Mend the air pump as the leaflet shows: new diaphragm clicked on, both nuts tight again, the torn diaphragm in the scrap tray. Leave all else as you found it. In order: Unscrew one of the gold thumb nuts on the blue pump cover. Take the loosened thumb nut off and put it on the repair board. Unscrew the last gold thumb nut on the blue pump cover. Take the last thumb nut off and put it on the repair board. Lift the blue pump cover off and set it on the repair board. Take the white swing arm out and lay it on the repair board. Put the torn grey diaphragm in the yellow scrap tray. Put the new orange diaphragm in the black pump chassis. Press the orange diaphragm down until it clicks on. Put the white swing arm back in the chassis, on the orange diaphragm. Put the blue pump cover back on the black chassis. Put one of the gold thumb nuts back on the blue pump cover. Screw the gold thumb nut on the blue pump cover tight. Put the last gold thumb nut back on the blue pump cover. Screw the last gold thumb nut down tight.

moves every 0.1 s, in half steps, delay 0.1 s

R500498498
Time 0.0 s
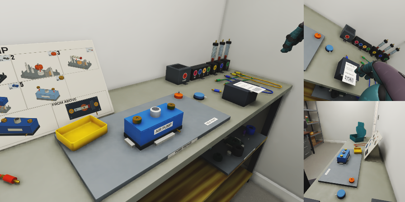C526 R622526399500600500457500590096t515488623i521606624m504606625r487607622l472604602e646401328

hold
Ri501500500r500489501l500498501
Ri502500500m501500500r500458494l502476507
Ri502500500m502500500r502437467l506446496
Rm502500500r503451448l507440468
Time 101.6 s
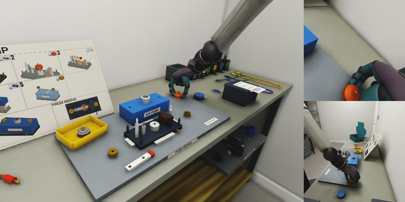C526 R534585441500600500423500564033t515521624i524570626m506570626r490540566l479539560e585462381

Rt500501500i500499500m500499500r500500499
Rm500499499l500500499
Ri500501499r500500498
Rt501504500i500499500m500498500
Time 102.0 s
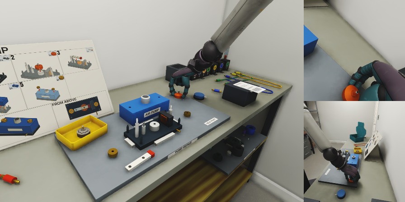C526 R534585441500600500423500564033t515521625i524569626m506569625r490540565l478539559e585462381

Ri500499500l501500499
hold
hold
Rt500502499
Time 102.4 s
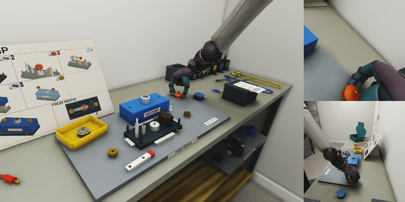C526 R534585441500600500423500564032t515522625i524569626m506569626r490540564l479539558e585462381

hold
hold
hold
R500496498
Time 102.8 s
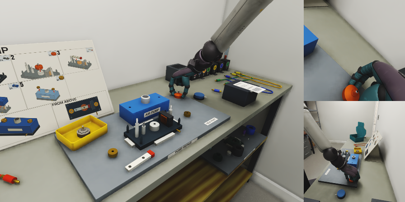C526 R534585441500600500423500564032t515522624i524569626m506569626r490540564l479539558e585462381

R500490494
R495474484502502500500e506474498
R490456469e524458500
R482448444500504500500e566458505
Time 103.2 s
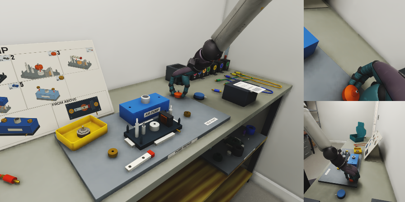C526 R533582439500600500423500564032t515522624i524569626m506569626r490540564l479539558e586458381

R476444426498506500500e610476510
R467442409498506500500e631504512
R460440397500506500500e620516507
R455440384502506500500
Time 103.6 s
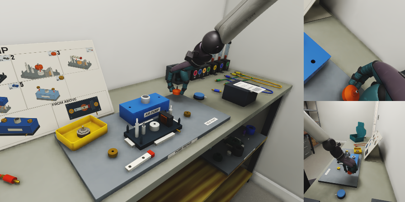C526 R529574426500600499426501567032t515522624i524569626m506569626r490540564l479539558e605457383

R449442380502506502500
R449448378502508502500
R447458374e500512502
R450468372500508500500e486516503
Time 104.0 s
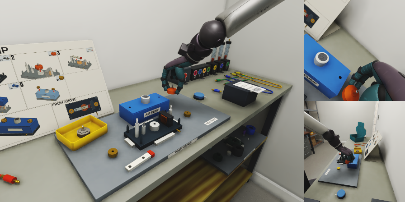C526 R521565407500600500428500570032t515522624i524569626m506569626r490540564l479539558e612458383

R448476370500508500500e468522504
R450490368500508500500e454532504
R450504368500506500500e443538506
R455526380500506500500e434558503
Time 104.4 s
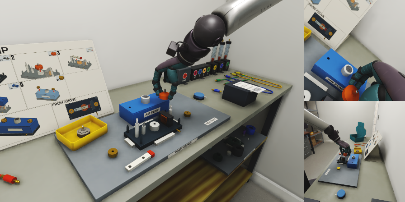C526 R512563387500600501431500573032t515522624i524569626m506569626r490540564l479539558e606463384

R462548399500508500500
R472560426
R483556455500506500500
R494542477
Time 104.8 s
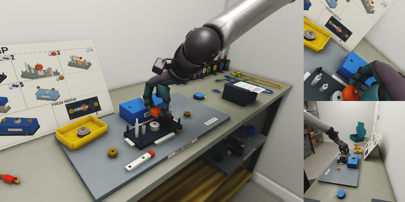C526 R507570374500600500434500575032t515522624i524569626m506569626r490540564l479539558e598471384

R499524492
R502512496
hold
hold
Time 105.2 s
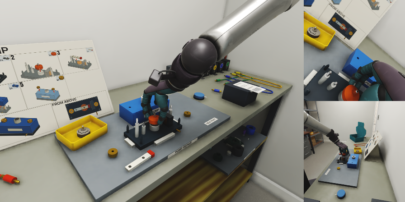C526 R506575372500600501434500576032t515522624i524569626m506569626r490540564l479539558e595475384

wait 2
R502506498500502502500
R502512498
R502516498
R502516498
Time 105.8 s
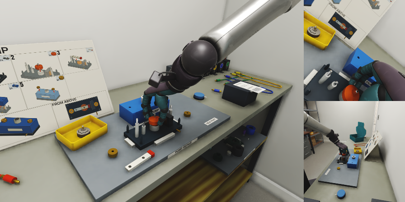C526 R506576372500600500435500576032t515522624i524569626m506569626r490540564l479539558e595476384

R502510498500500500500t500501500m500499500
R502506500t500499500i500501500m500501500
R502504500t500497500i500504500m500504500
Rt500495500i500506500m500506500
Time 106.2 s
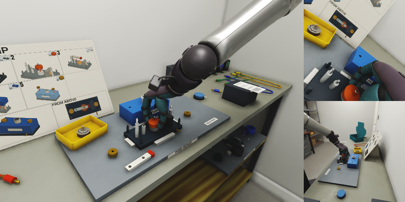C526 R506578372500600500435499576034t515521624i524570626m506569626r490540564l479539558e594478383

Rt500494500i500508500m500508500r500500501l500500501
Rt500498500i500505500m500505500
Rr500500502l500500501
Rm500500499l500500501
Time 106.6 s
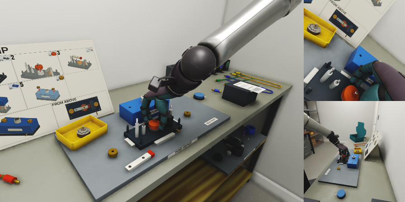C526 R506578372500600500435500576047t515516624i524577626m506577626r490540565l479539559e594478383

R502496498
R504488498
R506478498t500506500i500493499m500494500
R506476498t500512500i500487499m500489500
R504480498t500511500i500488500m500488500
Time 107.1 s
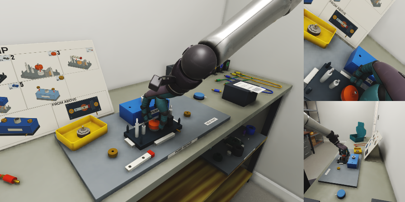C526 R507577372500600500435500576043t515518624i524576626m506576625r490540566l479539560e594477383

R502488498t500502500i500499500m500499500
Rt501512497i499494499m500494498r500500498l500500498
Rt500503500i500497500m500497500r499500500l501500500
Rl500500501
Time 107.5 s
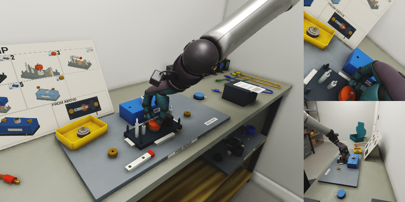C526 R507575372500600500435500576023t515528624i524566625m506567625r490540566l479539559e595475384

Rt500506498i499496499m500497499r500500499l500501500
Rt500498500i499500500m501500500r500500501l500500501
Rt500498501i500501501m500501501l501500500
R502502500t500502500i500499500m500498500r500501500
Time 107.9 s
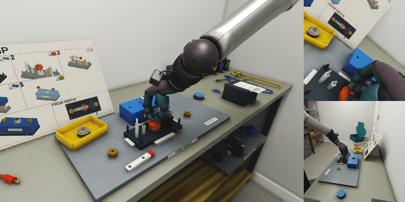C526 R507575372500600500435500576012t516534623i523561625m506562624r490540565l479539559e595475384

R502506500t500501501i501499500m500499500r501500500
R502512498t500508498i500495498m500496498r500500499l500500499e504516500
R504516498t499498500i500501500m500501500r500499500l499500500
R504518498t499498501i500501501m500501501l500500501
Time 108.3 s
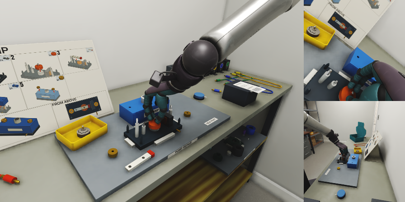C526 R507575372500600500435500576011t516534624i524560625m506561624r490540566l479539559e595476384

R506522496t500497501i500503501
R506528496t501504499i500500501m500500501r500501499l501500499
R506532496t501508498i500498500m500498500r500500497l500500497
R506536496t501509498l501500497
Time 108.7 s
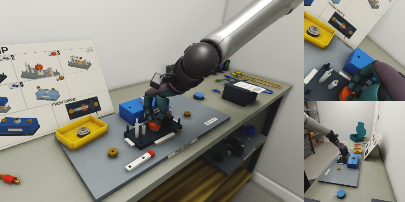C526 R507576372499600501435498576011t515534624i523559624m506560624r490540566l479539560e595477384

R508538497t501510497i500498499r500500497l501500497
Rt501508498r500500497
Rt501507498i500499500m500499500r500500497l500500498
R506536496r500500497l500500498
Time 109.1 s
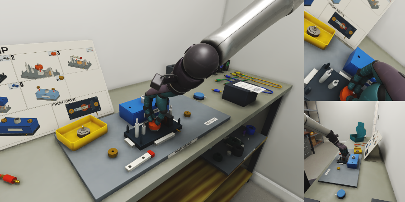C526 R507576372498600501435498576010t515534624i523559624m506560624r490540562l479539556e595478384

Rt501508498i500498500m500497500r500500497l500500498
Rt501510498i500497500l500501498
Rr500501498l500501498
R506534496t501509498
R504522496t501506498i500499500m500499500l500501499
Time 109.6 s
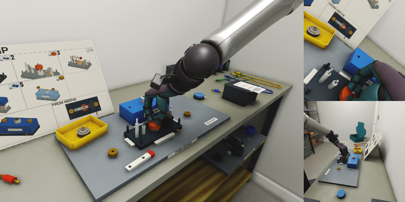C526 R507576372498600501435498576010t515534624i523559625m506560624r491540558l479540552e595478384

R504510498t500505499r499501500
R502500500t500500499i500504501m500503501r499500501l500500501
R502494500t500490501i501512501m500512502r499501505l501498503e502496500
Rt500483501i501518501m500517502r500499505l500499504
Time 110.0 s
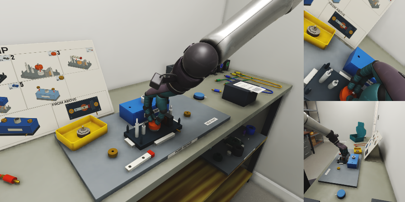C526 R507576372499600500435499576015t515532624i524562625m506563624r490541559l478540553e595476384

R502498500t500484501i500516501m500515501l500499503
R502506498m500507500r500500502
R502514498r500500502l501500502
R502518498r500500502
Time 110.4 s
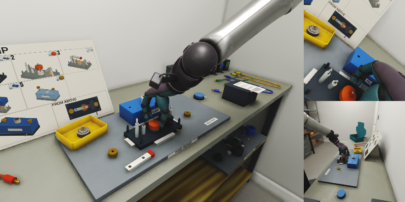C526 R507577372500600500435500576045t515517625i524577626m506577626r490540563l478539556e595477384

R502518498r500500502
R502512498r500500502l500500502
R502508498
hold
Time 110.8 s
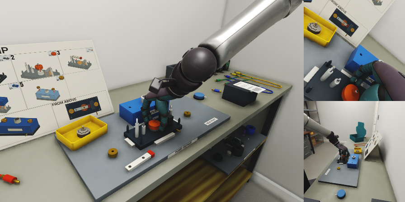C526 R507579372500600500435500576046t515516625i524578626m506577626r490540566l478539559e594479383

Rt500505500i500494500m500495500
hold
Rt500505500i500493500m500495500
Rt500505500i500493500m500494500
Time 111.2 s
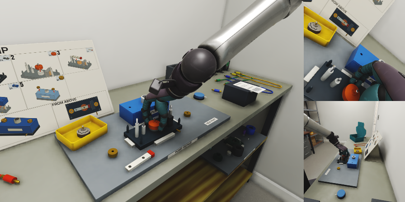C526 R507580372500600500435500576038t515520625i524572626m506573626r490540566l478539559e594479383

Rt500505500i500493500m500495500
Rt500501499i500497499m500499499
R502498498t500502499i500497499r500500499
R502496498l501500499
R502494498m500499500
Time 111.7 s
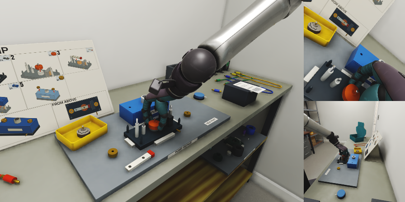C526 R507580372500600500435500576033t515522624i524569626m506571625r490540566l478539559e594479383

R502492498r500500499
R502490498
hold
hold
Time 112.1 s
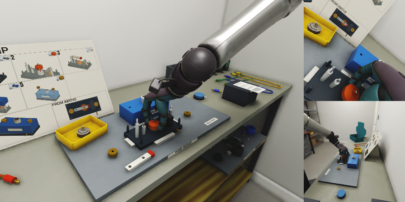C526 R507579372500600500435500576034t515521624i524570626m506571626r490540565l479539558e594479383

R502494500
hold
hold
hold
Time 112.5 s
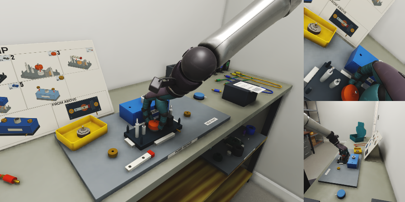C526 R507579372500600500435500576035t515521624i524570626m506571626r490540565l479539558e594478383

R502486500t500502500i499498500m500499500
R502472498t500501500i500501500m500501500
R501446490500498500500t500498500i500502500m500502500e508466503
R496428476t500494500i500508500m500506500e502456502
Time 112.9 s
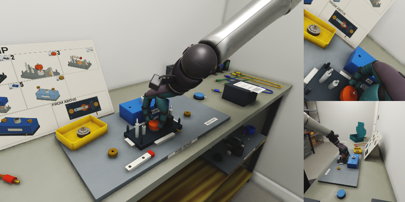C526 R507576372500600500435500576035t515521624i524570626m506571626r490540565l479539558e594477383

R488420449500496500500t500496500i500508500r500500501l500500501
R478426420500496500500t500506500i499496499m500495500
R472452396500496500500t500505500m500496500e439490489
R467480381500496500500t500505500m500496500r500500501e423514486
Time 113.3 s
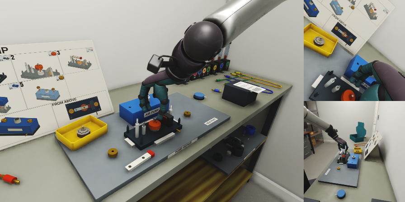C526 R504564364499600500434499575037t515520625i524573626m506572626r490540565l479539559e593470383

R467516381500494500500t500502500i500499500r500501500e413540479
R469544387m500498500r500500499l500500499e408558473
R475570408500494500500t500501500i500499500r500500499l500499500e422572472
R481586430t500502500i500498500m500498500l500500499e438574473
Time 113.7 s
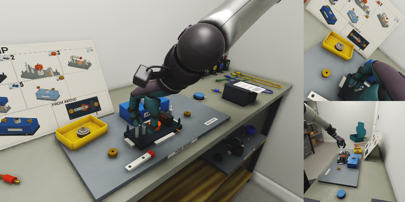C526 R498569344500600500431500573031t515523625i523569625m506570626r490540565l479539559e577477380

R491578459500496500500i500499500r500500501l500500501e461562479
R498560478500496500500e481546487
R501536492e492526493
hold
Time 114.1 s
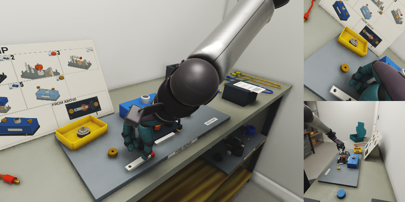C526 R496579339500600500430500571029t516525625i523568625m506568626r490540566l478539560e572486377

hold
R502500498
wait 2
R502512498
R502524498
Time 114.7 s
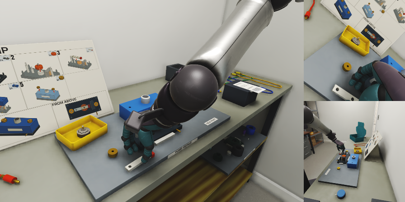C526 R496580339500600500430500571029t516525625i523568625m506568626r490540566l478539560e572486377

R502528498
R504526500t499505500i500495500m500494500
R504516500
R504510500t500505500i500495500m500494500
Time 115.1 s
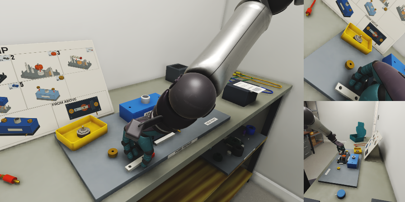C526 R496585338500600500430500571023t515527625i523566626m506565626r490540566l478539560e571489376

Rt500505500i500495500m500494500
Rt500505500i500495500m500494500
Rt500506500i500494500m500494500
Rt500508499i500494499m500494499
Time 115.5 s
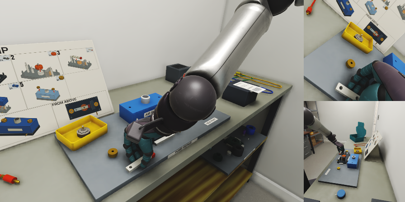C526 R496585338500600500430500571014t515530625i523559626m506558626r490540566l478539560e571489376

Rt500503499i500494500m500499499
Rt501508498i500498499m500497498
Rt501513497i499497499m499495498r500500498l501500498
Rt501516496i499496498m499494498r500500497
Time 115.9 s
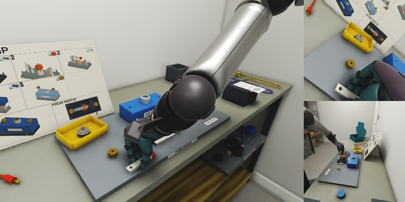C526 R496585338500600500430500571012t515529625i524556626m507557626r490540566l478539560e571489376

Rr500500497l501501497
R502500502i499495498r500500497
R502492504r500500497l501500498
R503468510r500500497l500500498e512484507
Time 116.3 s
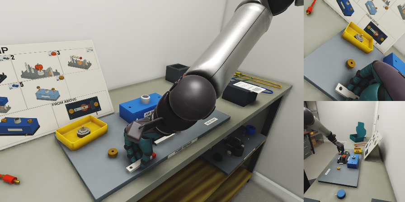C526 R497585338500600500430500571011t515530625i524556625m506556626r490540562l479540556e571488376

R506438521502502500500
R513410545500504500500m500494497r500500497l500500498
R519398570500506500500e560416531
R525402596500506500500r500501497l500501498e580412532
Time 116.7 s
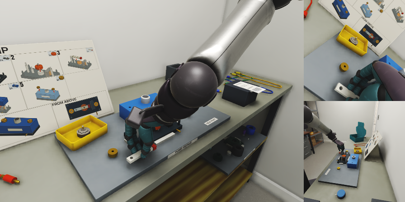C526 R497578341500600500430500572011t515531625i524557626m506557626r490540560l479540554e574483378

R528416610500506500500e588420527
R527444614500506500500
R526478608r499501499l500501499
R522516584500504500500
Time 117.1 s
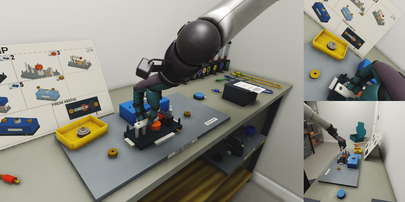C526 R501564358500600500433500574011t515531625i524557626m506557626r490541557l478541552e586470382

R516542557500504500500e526524506
R510544529r500502499l500500499
R505532512
hold
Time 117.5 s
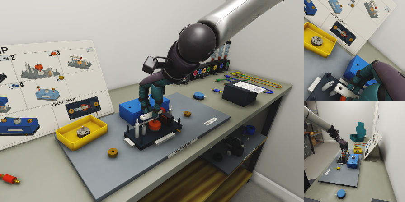C526 R503568369500600500435501576011t515531625i524557626m506557626r490542556l478542551e592471383

hold
hold
R502500498
hold
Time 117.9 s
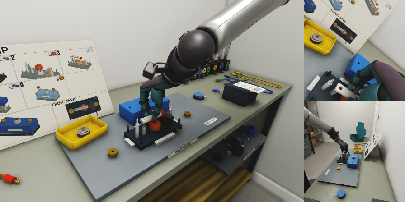C526 R503570369500600500435500576011t515531625i524557626m506557626r490543556l478541551e592473383

hold
R502502500
R502506502500502502500
R502510502
R502510502
R502512500
